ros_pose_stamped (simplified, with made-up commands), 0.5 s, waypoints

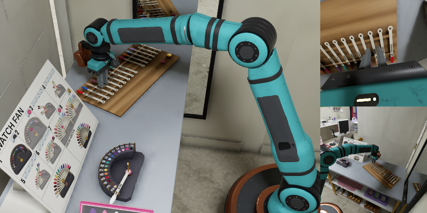R 751 -446 821, 0 0 -100, 61 80 0, 18. Camera 697 738 1729, -11 -74 -66, -99 12 3
pose: {position: {x: 0.7506, y: -0.4460, z: 0.8207}, orientation: {x: 0.320, y: 0.948, z: 0.001, w: 0.001}}
gripper: {position: 0.0179}

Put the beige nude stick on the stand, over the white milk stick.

pose: {position: {x: 0.7394, y: -0.4386, z: 0.7907}, orientation: {x: 0.320, y: 0.948, z: 0.001, w: 0.001}}
